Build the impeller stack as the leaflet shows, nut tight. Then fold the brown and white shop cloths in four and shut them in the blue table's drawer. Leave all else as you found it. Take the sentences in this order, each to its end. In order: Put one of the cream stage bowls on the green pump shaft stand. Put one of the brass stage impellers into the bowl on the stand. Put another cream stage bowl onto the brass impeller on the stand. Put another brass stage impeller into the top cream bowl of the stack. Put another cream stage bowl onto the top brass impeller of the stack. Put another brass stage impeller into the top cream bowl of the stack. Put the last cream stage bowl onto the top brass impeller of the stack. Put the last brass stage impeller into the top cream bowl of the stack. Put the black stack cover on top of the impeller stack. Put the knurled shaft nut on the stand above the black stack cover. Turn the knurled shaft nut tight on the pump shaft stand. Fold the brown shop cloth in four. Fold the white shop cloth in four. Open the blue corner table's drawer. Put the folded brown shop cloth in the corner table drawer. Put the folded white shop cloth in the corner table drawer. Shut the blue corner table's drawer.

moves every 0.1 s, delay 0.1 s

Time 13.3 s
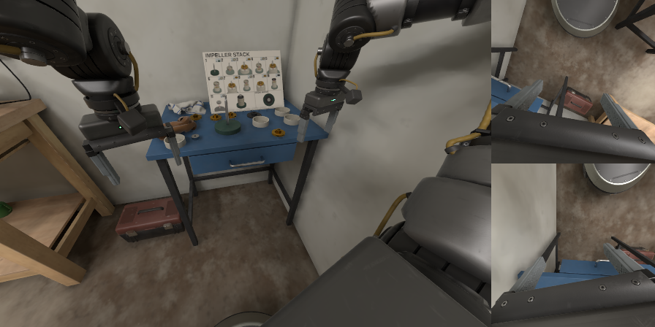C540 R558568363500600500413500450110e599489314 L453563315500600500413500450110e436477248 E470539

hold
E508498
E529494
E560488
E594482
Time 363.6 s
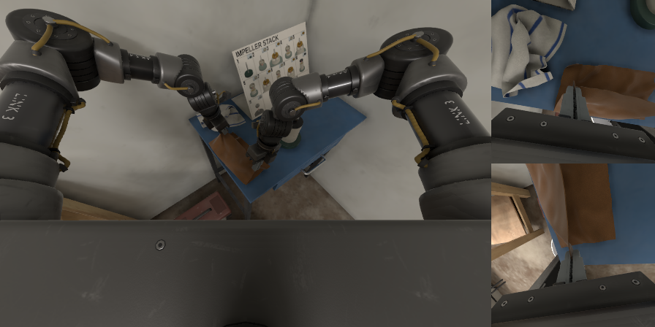C563 R515645319478596483578528556002e585552330 L483645363521597515557500418002e419546330 E500562

R515516511498500503500e517510496 L515516510497500504500
R513515510498500504500e515510496 L513515509498500504500
R511513508498500503500 L511513508498500503500
R508509505 L508510506499500502500
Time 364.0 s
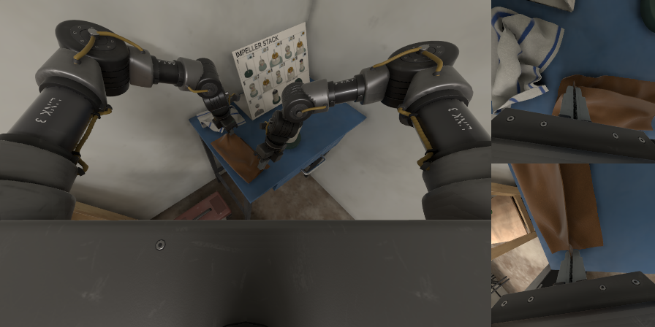C563 R521652323474595481577533555002e592557328 L489652367516598511558500418002e432551332 E500562

R505506503499501501500 L505506504
R502503502 L502503501500500501500
hold
hold
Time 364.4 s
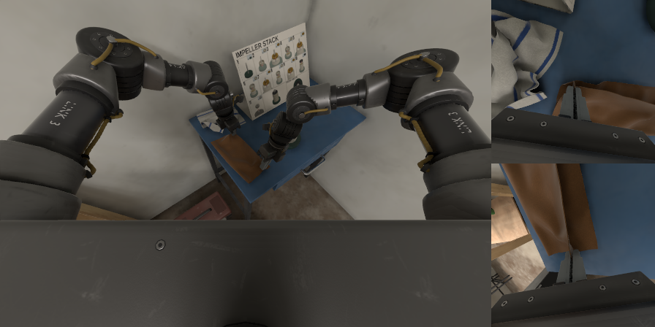C563 R523654324472594480577534554002e595560327 L491654369514599510558500418002e437553332 E500562

L500499500
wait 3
R501500500 L500501500
R501502501 L501502501
R503504502 L502504501499500500500
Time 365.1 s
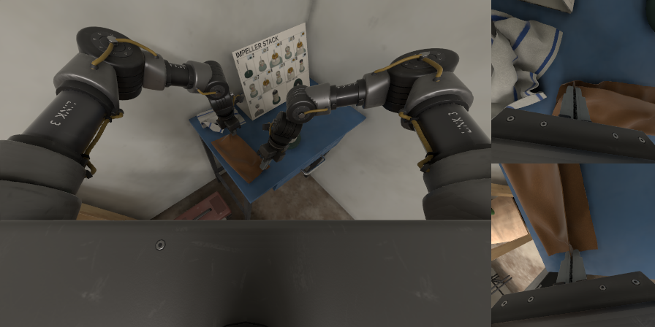C562 R523654324472594480577534554002e595560327 L491654369514599510558500418002e438553332 E500562

R504505503 L503506502499500501500
R506507504 L504508503
R507508504 L505508503499500501500
R506508504 L504508502499500501500
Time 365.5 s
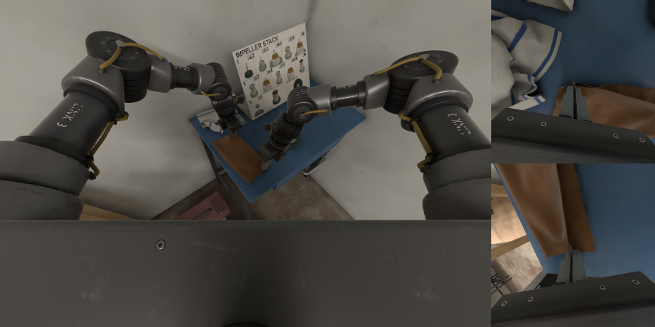C563 R524656325472594480577534554002e596561327 L492657369513599509558500418002e441555332 E500562

R505506504 L503507502
R503504503 L502505502500500501500
R502503502 L501503501
hold
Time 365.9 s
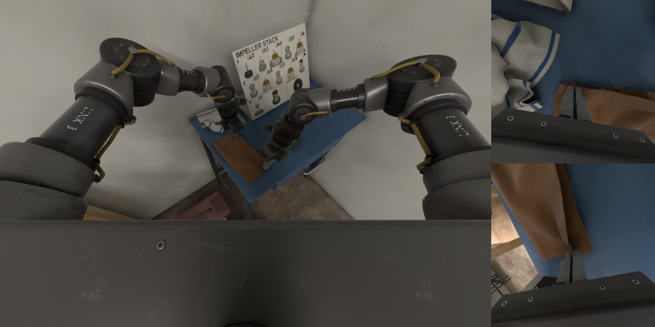C563 R526659327472594480577534554002e597562326 L493659370512599508558500418002e444558331 E500562

L500500500
hold
hold
R500499500500499500520 L500500500500500500526
hold
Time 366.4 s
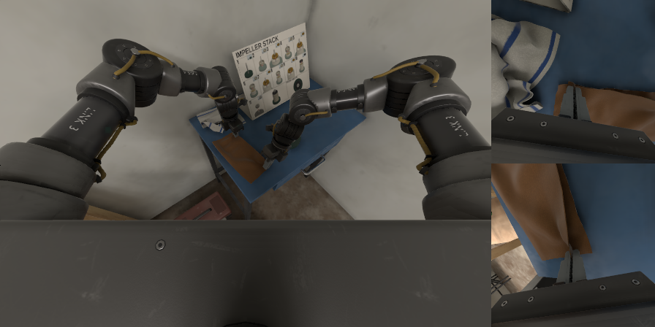C563 R527659327472594480577534554002e597563326 L493660371511599508558500418002e445558331 E500562

R500500500500500500500
hold
hold
hold
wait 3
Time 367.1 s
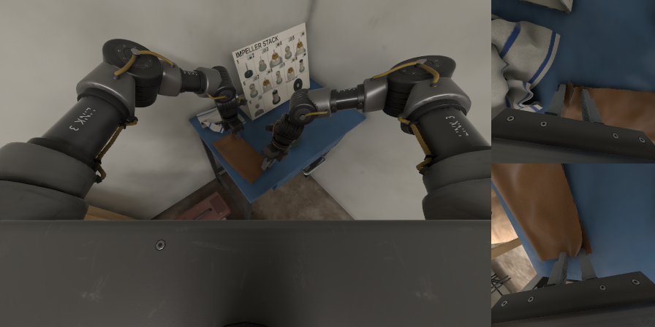C563 R527659327472594480577534554022e597562326 L493660371511599508558500418028e445558331 E500562

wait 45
R502498501 L500496500500500500507
R504495502 L500492499
R506489504501500499500 L499486499
R508484504502500498500 L497483498499500501500
R508477504502500497500 L494479497498500502500
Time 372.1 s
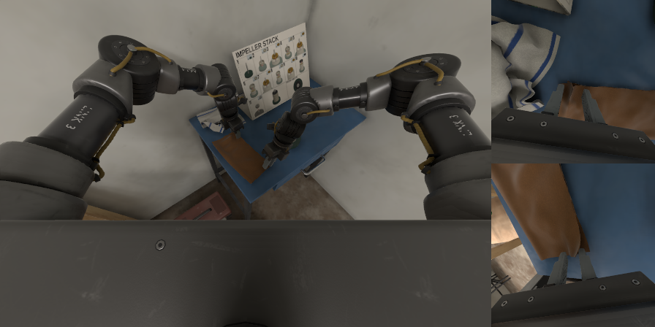C563 R528657328473594480577534554022e598561326 L493657370511599508557500418035e444556332 E500562

R508472503503500496500 L493476496498500503500
R507469502503500496500 L491477495498500503500
R506467501503500496500 L491480494498500503500
R505466500502500496500e500468500 L491485494497500503500
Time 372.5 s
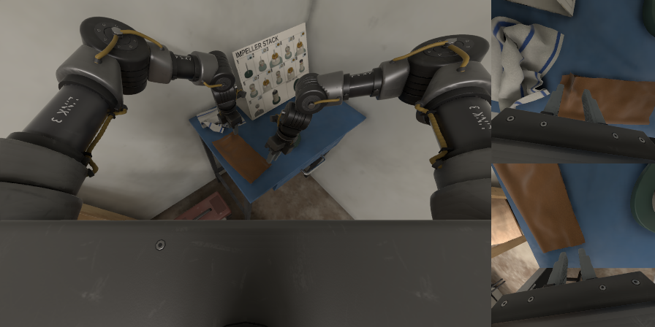C563 R531647329477596484578528556022e600552326 L491648369508599506558500418035e442549332 E500562

R505466500502500496500 L491488495498500503500
R504466499502500496500 L492492495498500503500
R504466499502500496500 L493494495498500503500
R505465500503500496500 L494495496498500502500
